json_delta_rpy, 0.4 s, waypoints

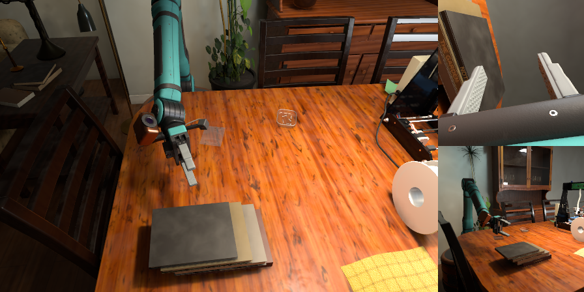R 936 38 157, 95 26 -14, 14 0 99, 65. Camera 1381 57 680, -71 8 -69, 11 99 0

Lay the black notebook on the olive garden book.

{"arm": {"position": {"x": -64.2, "y": 1.1, "z": 61.5}, "rotation": {"roll": 0.2, "pitch": 10.5, "yaw": 0.2}}}
